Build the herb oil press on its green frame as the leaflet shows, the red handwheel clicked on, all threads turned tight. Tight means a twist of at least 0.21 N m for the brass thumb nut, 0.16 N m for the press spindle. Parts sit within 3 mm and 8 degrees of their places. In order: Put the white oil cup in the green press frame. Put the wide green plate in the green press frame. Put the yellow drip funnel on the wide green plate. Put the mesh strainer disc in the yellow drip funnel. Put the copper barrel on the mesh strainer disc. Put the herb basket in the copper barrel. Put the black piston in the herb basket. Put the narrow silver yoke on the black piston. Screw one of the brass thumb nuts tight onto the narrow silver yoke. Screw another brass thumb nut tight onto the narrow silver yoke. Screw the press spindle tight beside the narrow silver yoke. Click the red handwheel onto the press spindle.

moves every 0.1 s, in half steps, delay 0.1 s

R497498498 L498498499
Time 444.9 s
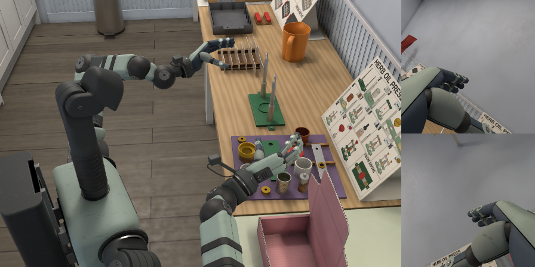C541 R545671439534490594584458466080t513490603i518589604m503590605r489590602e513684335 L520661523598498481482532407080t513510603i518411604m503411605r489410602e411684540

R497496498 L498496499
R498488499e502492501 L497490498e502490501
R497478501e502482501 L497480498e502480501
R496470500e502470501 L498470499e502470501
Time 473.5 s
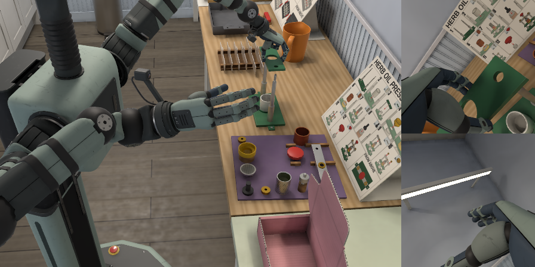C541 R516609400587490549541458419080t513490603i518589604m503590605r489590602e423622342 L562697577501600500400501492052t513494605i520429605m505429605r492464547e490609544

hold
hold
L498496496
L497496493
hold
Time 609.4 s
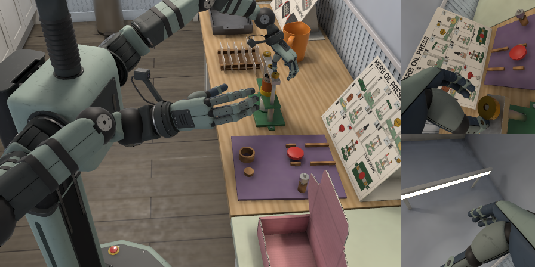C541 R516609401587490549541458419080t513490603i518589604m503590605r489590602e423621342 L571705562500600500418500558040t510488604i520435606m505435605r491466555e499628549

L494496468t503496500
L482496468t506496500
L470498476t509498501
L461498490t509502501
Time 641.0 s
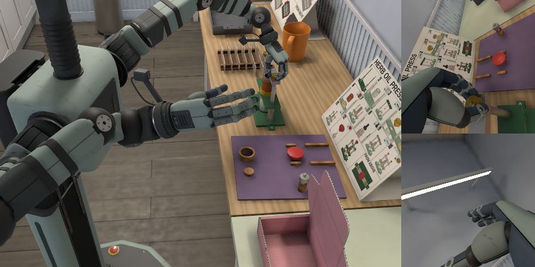C541 R516609400587490549541458419080t513490603i518589604m503590605r489590602e423622342 L563705562499600501431499573022t519478604i520445604m506441605r492464547e497629553

Lt492513500i500488501m499493500r500502505
Lt496507500i500494500m499497500r500501505
Lt499501500i500499500r500501504
Lr500500503
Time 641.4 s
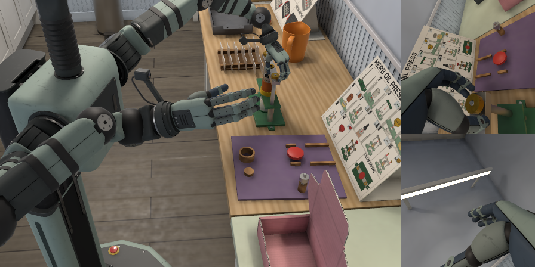C541 R516609400587490549541458419080t513490603i518589604m503590605r489590602e423621342 L563706562499600500431499572040t512488604i520435605m505435605r492466554e497629553

hold
Lr500500501
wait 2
L499498502500496500500t500498500i500502500m500502500
L501496503499488497500t501492499i499503500m500504499
L500496500499460497500t500499500i500500501m500501500
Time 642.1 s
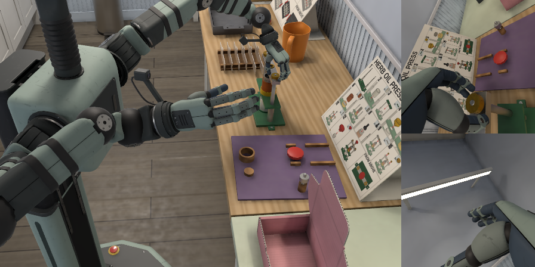C541 R516609400587490549541458419080t513490603i518589604m503590605r489590602e423622342 L563706563500600500428500569035t513485604i520437605m505436605r492466555e497628552

L499498497500432500500t500494500i500503500m500503500
L497496498500420500500t500502501i500500501m500500501
L494496499500418500500
L494496501500418500500i500499500
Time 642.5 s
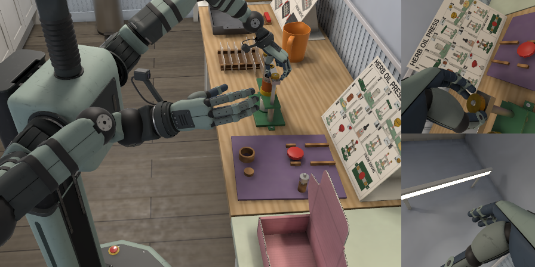C541 R516609400587490549541458419080t513490603i518589604m503590605r489590602e423622342 L563705563500600500402500521033t513483604i520437606m505438605r492466555e497614540

L496498502500424500500
L497498501502452501500
hold
L497500501500498500500
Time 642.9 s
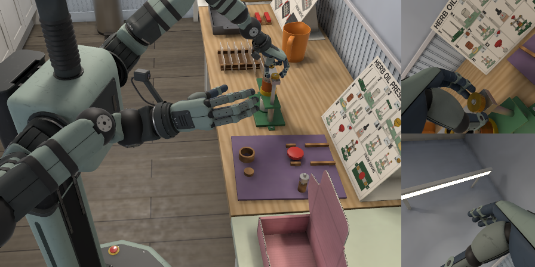C541 R516609400587490549541458419080t513490603i518589604m503590605r489590602e423621342 L563705563500600500401500484034t513484605i520437605m505437605r492466555e497609531

hold
hold
L498498499
L499496497t500498500i500502500m500502500
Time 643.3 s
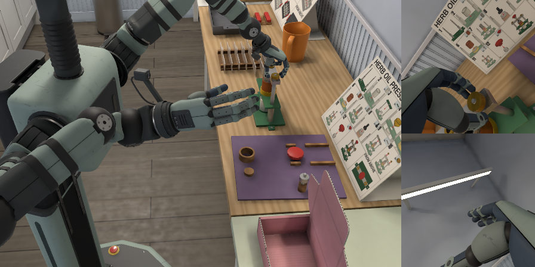C541 R516609400587490549541458419080t513490603i518589604m503590605r489590602e423621342 L563705563500600500401500484034t513484605i520437605m505437605r492466555e497609531

Lt500495500i500505500m500505500
Lt500495500i500509500m500505500
Lt500495500i500505500m500505500
Lt500496500i500505500m500505500
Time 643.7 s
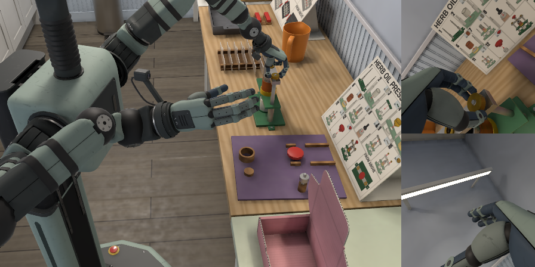C541 R516609400587490549541458419080t513490603i518589604m503590605r489590602e423621342 L563705563500600500401500484024t513479605i520443606m505442605r492466555e497609531

Lt500496500i500500499m500505500
Lt501484495i499510497m500508497r500500499
Lt503468485i497518493m500515492r500500497
L496498500500504500500t504463481i497521492m499517490
L498498499500518500500t503471487i497517494m500513493
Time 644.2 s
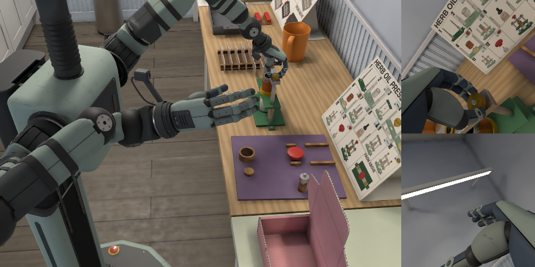C541 R516609400587490549541458419080t513490603i518589604m503590605r489590602e423622342 L563705563500600500401500485018t513476604i520444605m505446605r492466553e497609532

L498498499501534498500i498518494r500500498
L498496499501542498500t503470486i497518494m501514494r500500498
L498498499500544500500t501468484i497520493m500515493r500500498
L499498497500544500500r500500498
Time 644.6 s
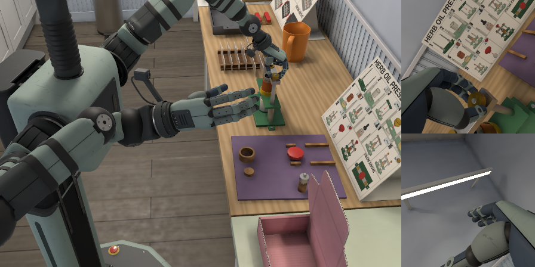C541 R516608401587490549541458419080t513490603i518589604m503590605r489590602e423622342 L563705564500600500401500513017t518475604i521444605m504447604r492466551e496613538

L498496496500540500500t497469484m500513493r500500498
L498496496500530500500t494471486i497519493m500512494r500499498
L497496498500522500500t493473488i497517494m501511495r500499498
L497496498500516500500t492475489i497516494m501510495
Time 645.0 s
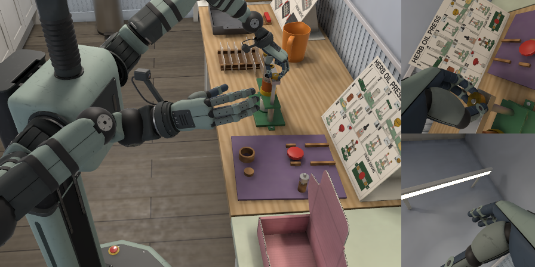C541 R516609400587490549541458419080t513490603i518589604m503590605r489590602e423622342 L563705563500600500407500536016t520475604i521445605m504447604r492465548e497617543

L497496498500514500500t491476490i497515495r500499499
L497496498501514498500t490477491m501509496
L498496499501516498500t489478491r500499499
L498496499500516500500t488478491i499514495
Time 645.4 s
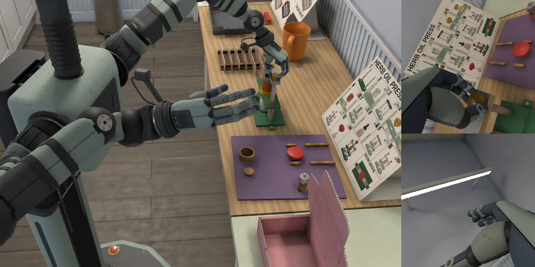C541 R516609400587490549541458419080t513490603i518589604m503590605r489590602e423621342 L563705563500600501411500545017t520475604i519445605m505447605r492464547e497619545

L497498501500516500500
L497498501500516500500t487477490
L497496501500516500500t487475489i498514495
L497498501500516500500t487474488i498515495m500511495
